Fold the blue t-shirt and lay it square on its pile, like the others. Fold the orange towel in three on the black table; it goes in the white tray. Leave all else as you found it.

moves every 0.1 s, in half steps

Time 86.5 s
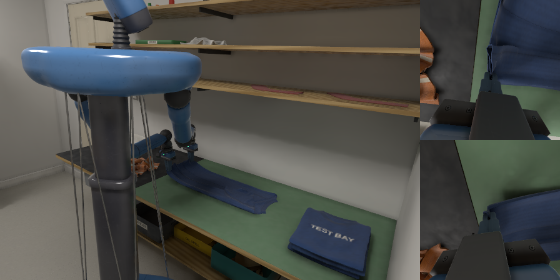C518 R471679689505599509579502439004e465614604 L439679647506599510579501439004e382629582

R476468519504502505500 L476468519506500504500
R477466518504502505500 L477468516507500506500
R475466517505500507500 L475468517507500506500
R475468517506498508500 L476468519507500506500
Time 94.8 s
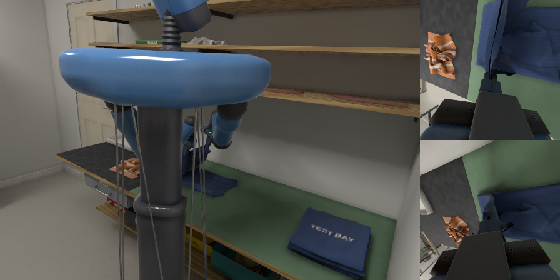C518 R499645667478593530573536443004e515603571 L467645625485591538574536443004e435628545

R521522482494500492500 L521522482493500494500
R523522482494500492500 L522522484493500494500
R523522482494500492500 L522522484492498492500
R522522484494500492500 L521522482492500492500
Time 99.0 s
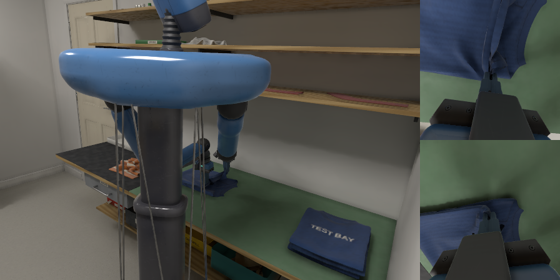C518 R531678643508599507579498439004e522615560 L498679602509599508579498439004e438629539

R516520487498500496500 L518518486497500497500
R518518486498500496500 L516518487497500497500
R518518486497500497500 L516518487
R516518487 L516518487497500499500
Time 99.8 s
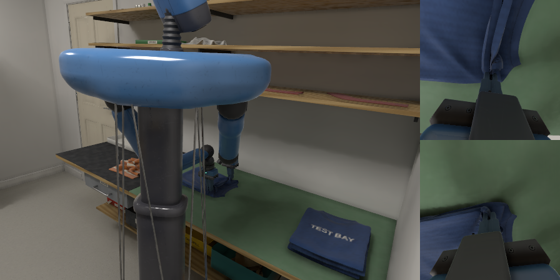C518 R537686638512599504579493439004e523617557 L505686596512599504579493439004e440628539

hold
hold
R500500500 L500500500
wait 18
L500500500
R497500503 L497500503 B499498500
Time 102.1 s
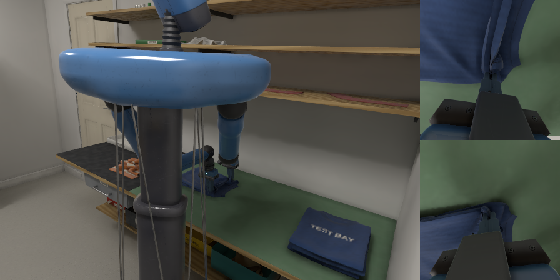C518 R538687638512599504579493439004e523618557 L505687596512599504579493439004e440629539

R492500506 L492500506 B497495500
R489498509 L489498509 B496493500
R487498510 L487498510 B495492500
R481498512 L483500512 B493490500
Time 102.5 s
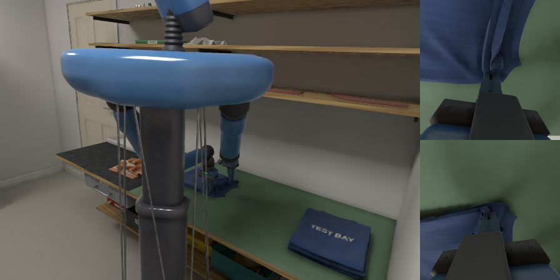C518 R538687638512599504579493439004e525616557 L505686597512599504579493439004e441629537

R478500516 L480500515 B492489500
R479498518 L478498516 B493489500
R478498516 L477498516 B493488500
R477500518 L477500518 B492487500
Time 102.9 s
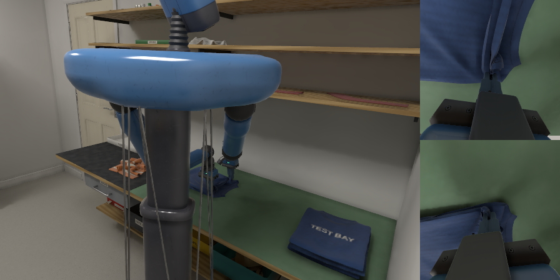C518 R538687638512599504579493439004e528612557 L505687596512599504579493439004e444629534

R479500518 L479500518 B492488500
R480498515 L480500515 B493489500
R479498513 L482500514 B494490500
R483500512 L483498512 B494491500
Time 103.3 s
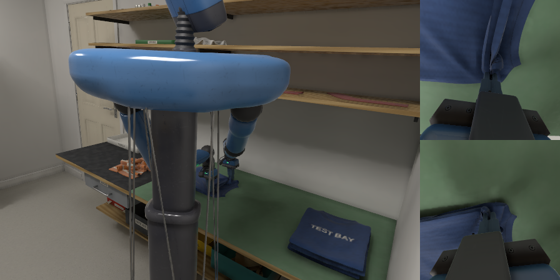C518 R538687638512599504579493439004e530607558 L505687596512599504579493439004e447629532

R488500512 L487498510 B495493500
R490500507 L491500508 B497495500
L495500504 B499497500
R498500501
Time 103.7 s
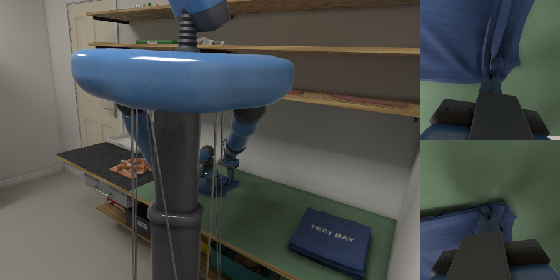C518 R538687637512599504579493439004e532604559 L505687596512599505579493439004e449629530

hold
hold
hold
hold
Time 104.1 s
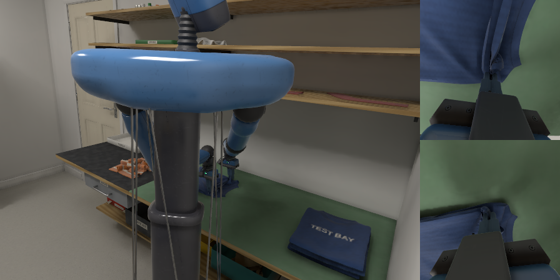C518 R538687638512599504579493439004e532604559 L505687596512599504579493439004e449629530

hold
hold
R504502498504500505500 L503502497504500505500
R508506494508500509500 L508504492508500509500
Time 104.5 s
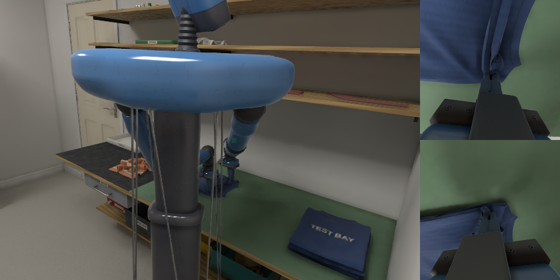C518 R538687638510599505579495439004e532606558 L506687596511599506579495439004e449629530

R511506491510500513500 L509506492510500513500
R509502492510500513510 L509504492510500513510
R509502492506500508507 L509502492506500508506
R509502492503500503517 L509504492502500504517
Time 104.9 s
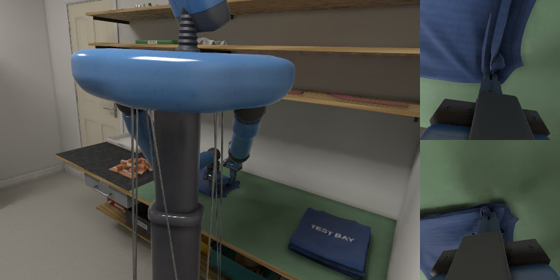C518 R540688636502599511579505439004e535613551 L508688594502599512579506439004e452629528

R510502493 L509504492501500502500
R510502493501500502527 L509502492501500502527
R511500491 L509500492501500502500
R511500489501500502527 L511500491503500501513
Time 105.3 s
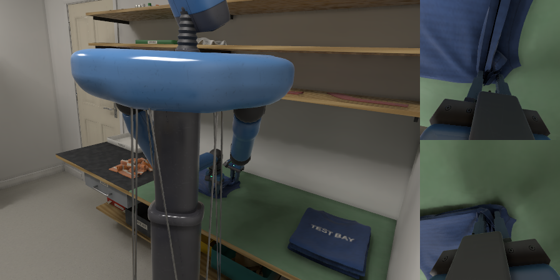C518 R543688634501599513579507439029e537615548 L510688592500599513579508439031e453629528

R509500492 L511500491503500501500
R508500494503500503510 L508500492501500502510
R507502495 L507500495501500502500
R507502495501500502511 L505502496501500502510
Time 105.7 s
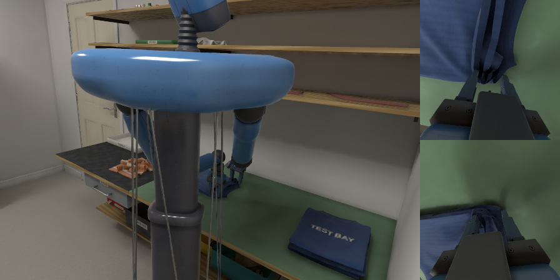C518 R545689632499599514579510439051e538617545 L512689590499599514579510439052e454628527

R506500498501500502500 L503502497502500504500
R503500497501500502500 L503500497
R499502498 L502500499
L500502500
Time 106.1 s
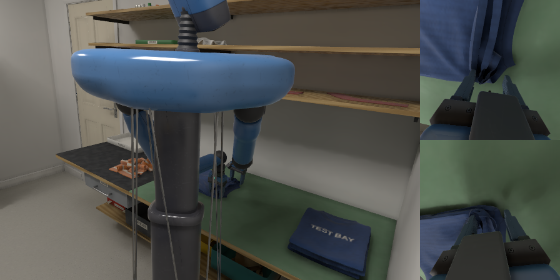C518 R545689632498599515579511439062e538618545 L513689590497599515578511439062e455628527

R500502500 L500502500
R500504500 L500504500
R500506500 L500506500
R500506500 L500506500
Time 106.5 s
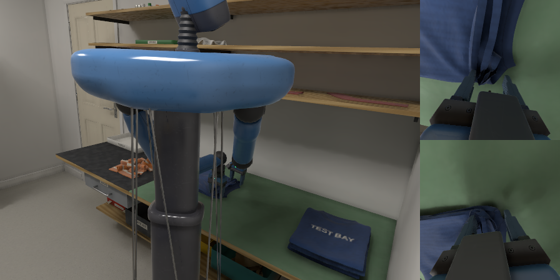C518 R545690632498599515579511439062e538618545 L513690590497599515578511439062e455628527

R500506500 L500506500
R500508500 L499508498
R500510500 L499510498
R500510500 L500512500
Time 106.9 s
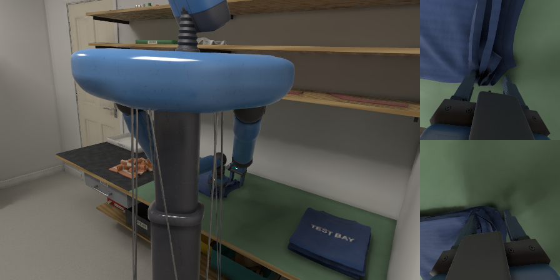C518 R545692632498599515579511439062e538617546 L513692590497599515578511439062e455628527

R499508498
hold
R500504500500500500500 L500504500500500500500
R500504500
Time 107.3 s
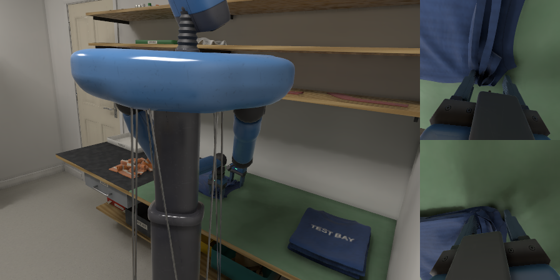C518 R545692632497599515579511439062e539617546 L513692590497599515578512439062e456628528

R499504498500500500492 L498504501500500500495
hold
L499504498
hold
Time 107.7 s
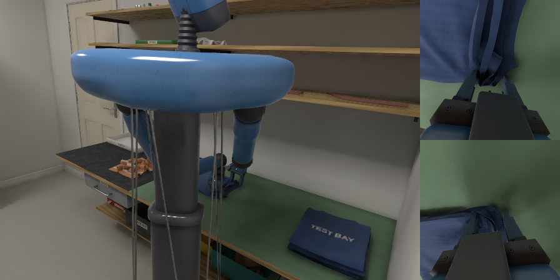C518 R545692632497599516578512439055e539618545 L513692590497599516578512439057e455628527

R502504499497500499497 L500504500499500498495
R500504500 L498504501
R498504501499500498493 L496504502497500499492
R496504502 L494504502
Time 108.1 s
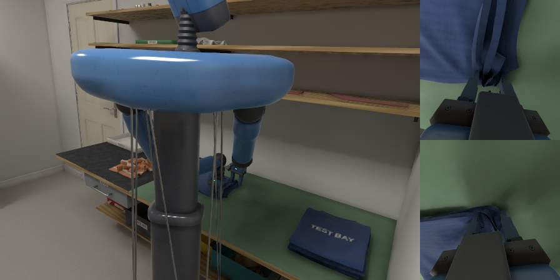C518 R545692632497599516578512439045e538617546 L512692590497599516578512439045e455628527

R496504502499500498496 L494504502498500501497
R497504503 L494504502
R497504503498500501494 L494504502500500500494
R496504502 L494504502
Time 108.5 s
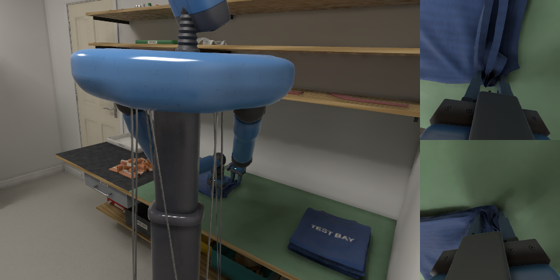C518 R544692633497599516578512439037e538616547 L512692591497599516578512439037e455628528

R496504502499500498495 L495506504499500498495
R494504502 L495504504
R496506502500500500495 L494504502498500501494
R497504503 L493506503
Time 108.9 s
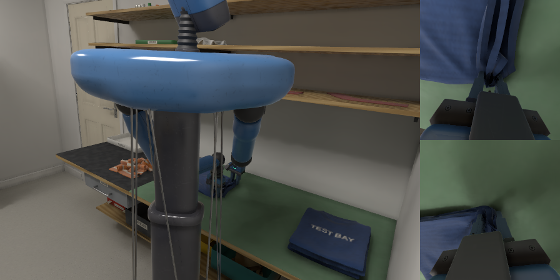C518 R543692634497599516578512439028e538616547 L511692592497599516578512439027e454628528

R497504503498500501494 L494506502500500500495
R494504502 L493506503
R494506502499500498494 L493506503498500501494
R494506502 L493506503
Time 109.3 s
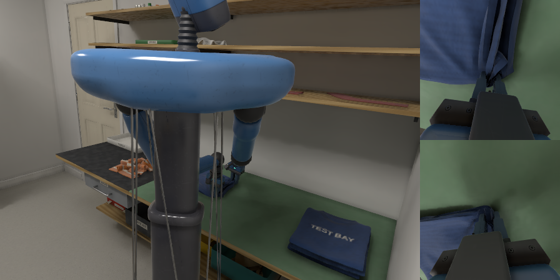C518 R542692634497599516578512439019e537615548 L510692592497599516578512439019e454628528

R494506502500500500493 L493506503500500500493
R493506505 L493506505
R493506505498500501494 L493506505498500501494
R495506504 L493506503
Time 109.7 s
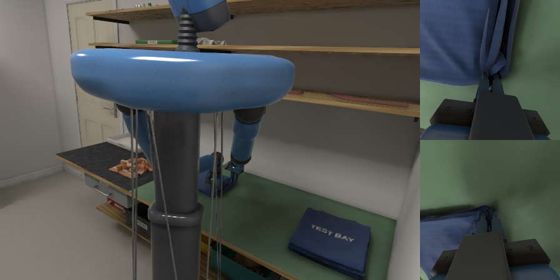C518 R541691635497599515578512439011e537614549 L509692593498599516578512439010e454628528

R494508502 L491506504498500501496
R493506503 L491506504
R493506503500500500494 L493508503
R495508504500500500494 L493508503
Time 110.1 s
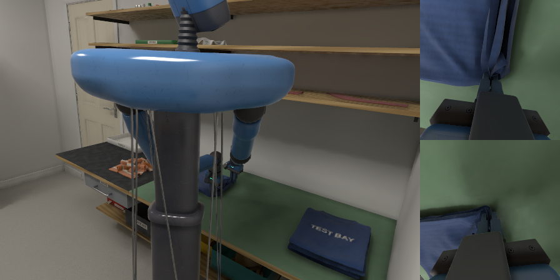C518 R540691636497599515578512439009e537614550 L508691594498599516578511439008e453628528

R494508502500500500495 L493508503
L493508503
hold
R498508501
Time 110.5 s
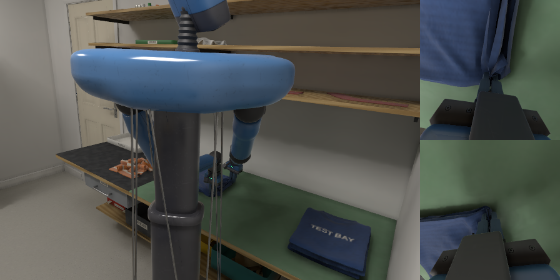C518 R540691636497599516578512439008e536613550 L508691594498599516578511439007e453628529

L496508500
hold
hold
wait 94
R498498501 L494498501501500502500
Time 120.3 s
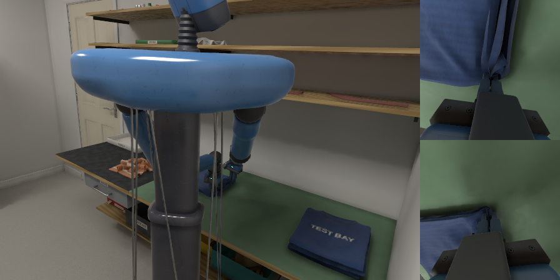C518 R540691637497599516578512439008e536613550 L507691594498599516578512439007e453628529

R498488501501500502500 L494488501
R496480502502500504500 L494480502502500504500
R494470502502500504500 L494472502
R494466502503500503500 L494466502502500504500
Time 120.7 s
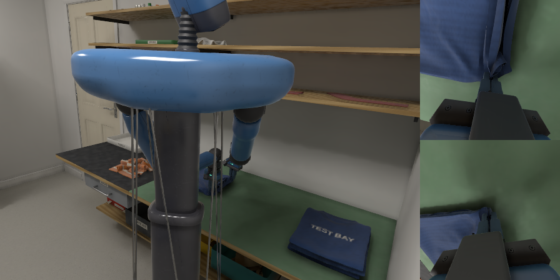C518 R539686637495598517578514439008e536615549 L506686595496598517578514439006e453629528

R494464502503500503500 L493464503504500505490
R495462504504500505500 L495462504504500505500
R495464504504500505500 L493464505504500505500
R495466504504502505500 L493464505505500507500
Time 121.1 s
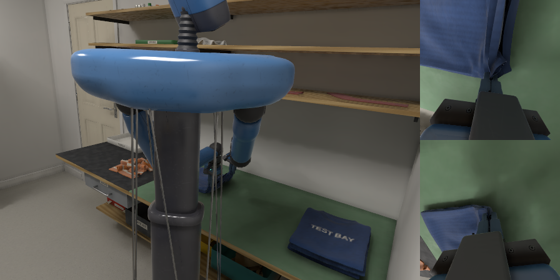C518 R538678638493598520578518440008e536616547 L505679596493598520578518440005e453629528

R493466505505502507500 L492464506505502507500
R492464508508502508500 L492464508507502506500
R492464508508502508500 L490466507508502508500
R492464506507502506500 L490464507508502508500
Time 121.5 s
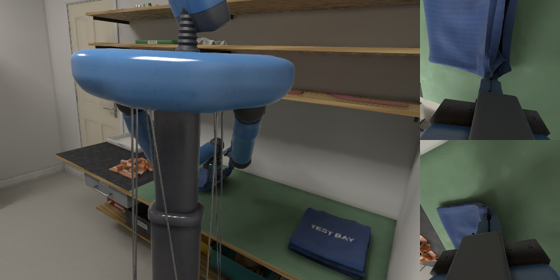C518 R536670640488596525575526440008e537618545 L503670598488596525575525439005e454628528

R490464507507502506500 L489464509508502508500
R490464507508502508500 L489466509508502508500
R491466508508502508500 L489466509508502508500
R491468508507502506500 L487466510507502506500
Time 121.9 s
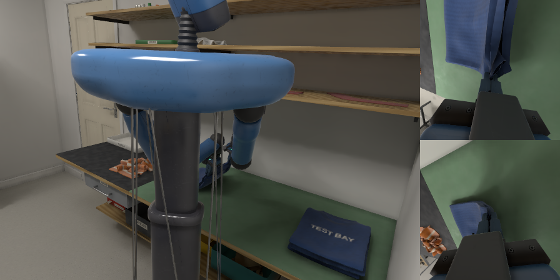C518 R534662641484594530573532440008e537618544 L500662600483594531573533440005e455628528

R490468507507502506500 L489468509507502506500
R492472506507502506500 L488474507507500506500
R493478505504500505500 L492478506506500504500
R496488502503500503500 L495488504
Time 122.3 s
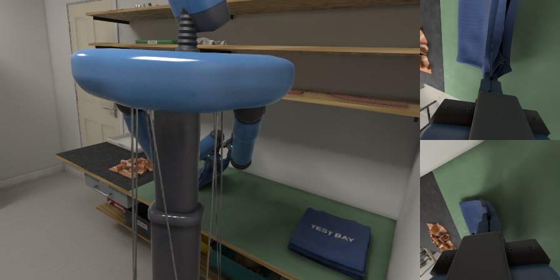C518 R532656642481592534571537441007e537618544 L498657601481592535572537441005e455628528

L498496501
R500500500
hold
hold
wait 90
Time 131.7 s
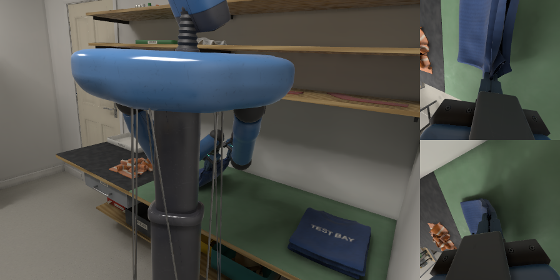C518 R532656642480592535571537441007e537619544 L498656602481592535572537441005e455628529

R500488500503502503500 L496488502502502504500
R498478501505502507500 L493478505505504507500
R498474501506504508500 L493472505508504508500
R500470500508504509500 L493470505508504509500
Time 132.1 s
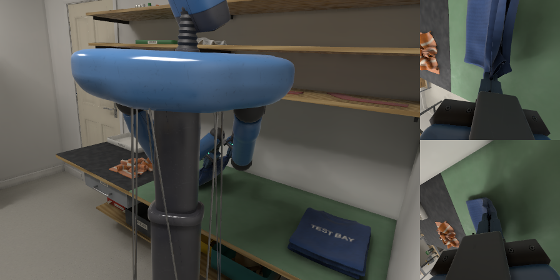C518 R532652643477589538568543441007e538619543 L497652603477589539568543441005e455628529

R499466498510504509500 L492466506509504511500
R499464498509504511500 L492464506511504511500
R500464500509504511500 L493464505511504511500
R502462499511506511500 L493462505512504512500
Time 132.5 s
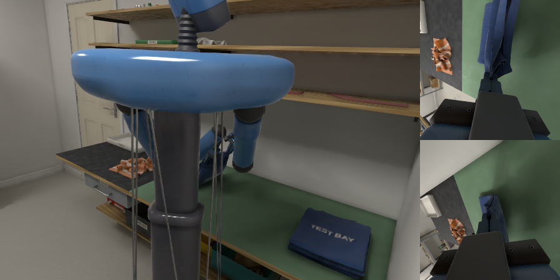C518 R532644643472584546563552442007e539621541 L495644604472584546563553442005e457627528

R501460497512506512500 L493462505512506512500
R501460497512504512500 L494462502510506513500
R501462497512504512500 L496462502510504513500
R501462497510506513500 L498462501511504511500
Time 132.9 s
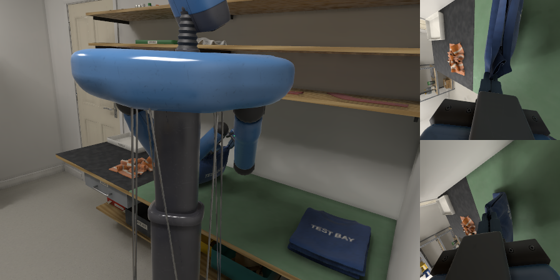C518 R532635642466577554555563445007e540622538 L494636605466577554555563445005e459627528

R503462497511506511500 L500462500511504511500
R505464496511504511500 L500462500512504512500
R508464492511502511500 L502464499512504512500
R509464492512504512500 L505464496511504511500
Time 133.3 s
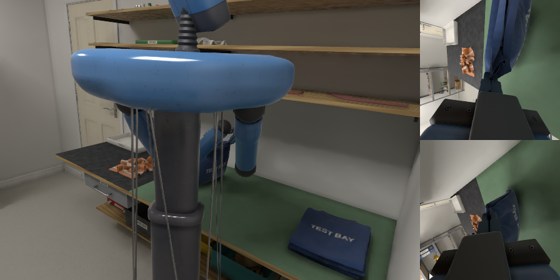C518 R533627641462570561548571448007e542624536 L494627605462569561547572449005e461626527

R511464491512504512500 L506464493511504511500
R512464488511504511500 L506464493511504511500
R513464486511504511500 L508464494512502512500
R513464486512504512500 L508464494512502512500
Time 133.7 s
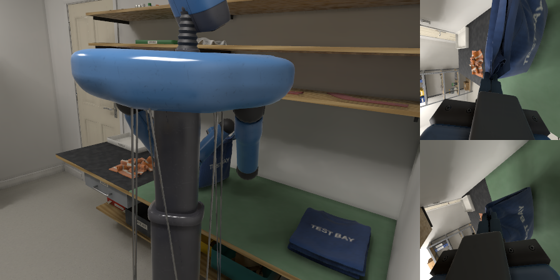C518 R536619638459561568540579453007e543625533 L496620603458560568540579454005e463625526

R512464488514504512500 L508464492511504511500
R514464487513504510500 L506464493513504510500
R512466488511504511500 L507464495513504510500
R512466488511504511500 L507466495513504510500
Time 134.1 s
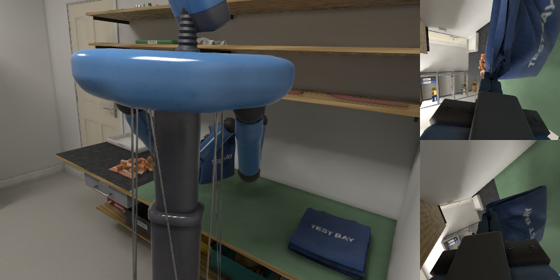C518 R539612636456551574532586459007e545627530 L498612602456551574532586460005e465625524

R512466488513504510500 L507468495511504511500
R514468487513504510500 L507470495511504511500
R512472486510504509500 L507470495510504509500
R510474487509504507500 L506474493510504509500
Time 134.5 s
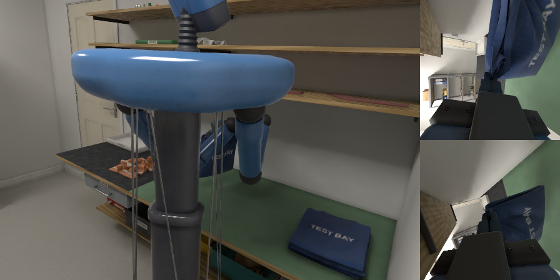C518 R542606633456543579526590465007e546628526 L499606601455543578526590465005e467624523

R511476489509502507500 L506476493509504507500
R509480492507502506500 L505480496507502506500
R505488496504502505500
L500496500503500501500
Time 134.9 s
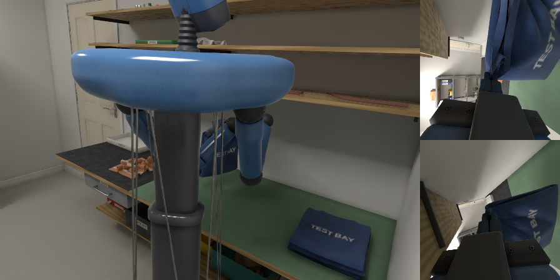C518 R544602631455537581521593469007e547629525 L500602600455537581522593469005e468624522

hold
hold
hold
L499500498
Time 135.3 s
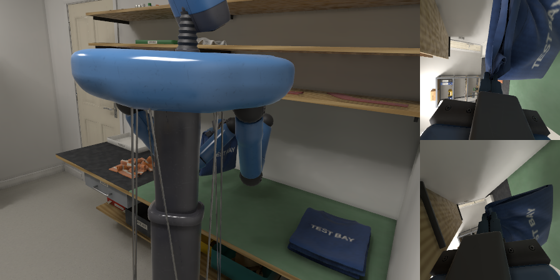C518 R544602631455537581521593469007e547629525 L500602601455537581522593470005e467624522

hold
L499500498
hold
hold
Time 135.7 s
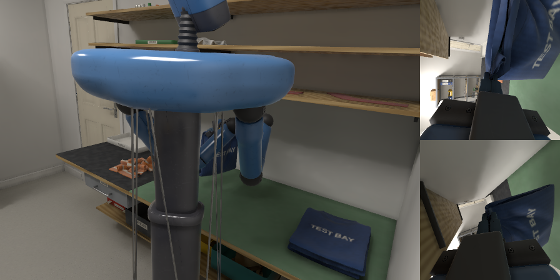C518 R544602631455537581521593469007e547629525 L500602600455537581522593470005e467624522

hold
hold
hold
hold
